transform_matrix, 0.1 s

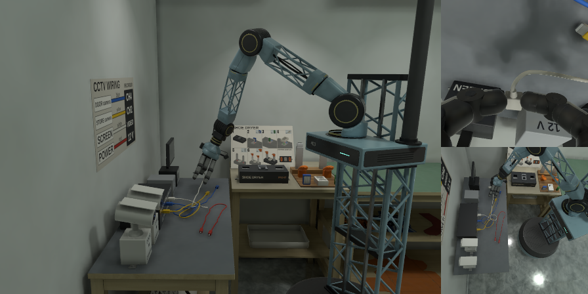R 543 -544 94, 43 -16 -89, 22 97 -8, 13, tips 0 -20 158, 30 94 176, 0 16 161, -30 94 176. Camera 1002 1164 611, -31 -93 -21, -95 32 1
matrix: -0.877 0.217 0.429 0.543 0.160 0.973 -0.165 -0.544 -0.453 -0.076 -0.888 0.094; gripper: 0.013; thumb: 0.000 -0.020 0.158; index: 0.030 0.094 0.176; middle: 0.000 0.016 0.161; ring: -0.030 0.094 0.176

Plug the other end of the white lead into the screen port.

matrix: -0.870 0.234 0.434 0.550 0.171 0.969 -0.178 -0.583 -0.462 -0.081 -0.883 0.079; gripper: 0.000; thumb: 0.000 -0.007 0.150; index: 0.030 0.095 0.176; middle: 0.000 -0.005 0.149; ring: -0.030 0.095 0.176
